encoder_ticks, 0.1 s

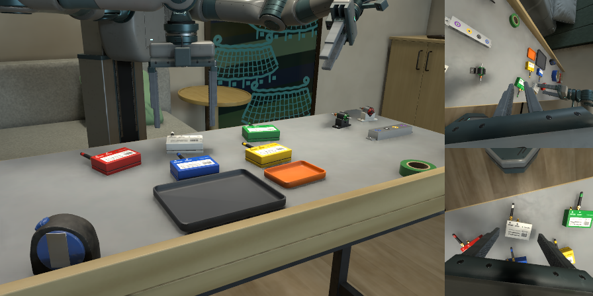R joints 98 73 -100 101 92 -87 85, 545 -512 867, 1 0 -100, 83 55 1, 106. L joints 83 -4 -55 36 100 -80 -152, 764 -178 974, -10 -75 -65, -7 -65 76, 28. Torso joints 606. Camera 992 -1202 1095, -43 84 -34, 89 46 0
3168,2876,915,3199,3092,1053,3010,106,2987,1998,1423,2455,3183,1140,321,28,606

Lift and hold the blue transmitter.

3183,2844,906,3058,3108,1044,2812,106,2988,1997,1423,2452,3183,1140,319,28,606
